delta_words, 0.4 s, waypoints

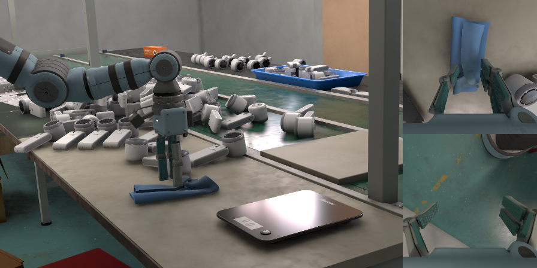R -345 355 507, 0 100 0, 29 0 96, 120. L -81 371 1222, 0 100 -1, -37 0 93, 46. Camera 1163, -1 23 97, 100 6 0

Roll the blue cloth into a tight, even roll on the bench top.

R right 0 L left 2 down 10 away 7 cw 1 close 21
